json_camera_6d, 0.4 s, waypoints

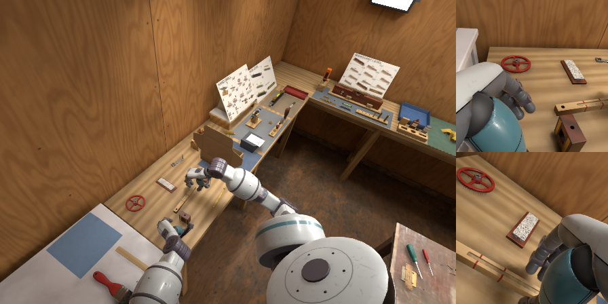R -192 198 1346, -13 69 71, -88 -42 24, 34, tips 21 31 153, 30 85 155, 6 85 154. L -250 365 1152, 19 21 96, 89 37 -26, 72, tips 22 -12 153, 30 -104 155, 6 -104 154. Base. Camera 1191, 11 -69 -72
{"right": {"position": [-0.192, 0.198, 1.346], "rotation": [-0.458, 0.596, -0.660, -0.879, -0.415, 0.235], "gripper": 0.034, "thumb": [0.021, 0.031, 0.153], "index": [0.030, 0.085, 0.155], "middle": [0.006, 0.085, 0.154]}, "left": {"position": [-0.250, 0.365, 1.152], "rotation": [0.404, -0.908, 0.114, 0.895, 0.366, -0.255], "gripper": 0.072, "thumb": [0.022, -0.012, 0.153], "index": [0.030, -0.104, 0.155], "middle": [0.006, -0.104, 0.154]}, "base": [0.000, 0.000, 0.000]}

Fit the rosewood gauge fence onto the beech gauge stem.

{"right": {"position": [-0.193, 0.199, 1.345], "rotation": [-0.458, 0.596, -0.660, -0.879, -0.416, 0.234], "gripper": 0.034, "thumb": [0.021, 0.030, 0.153], "index": [0.030, 0.086, 0.155], "middle": [0.006, 0.086, 0.154]}, "left": {"position": [-0.262, 0.367, 1.162], "rotation": [0.425, -0.904, 0.048, 0.880, 0.400, -0.256], "gripper": 0.072, "thumb": [0.022, -0.012, 0.153], "index": [0.030, -0.104, 0.155], "middle": [0.006, -0.105, 0.154]}, "base": [0.000, 0.000, 0.000]}
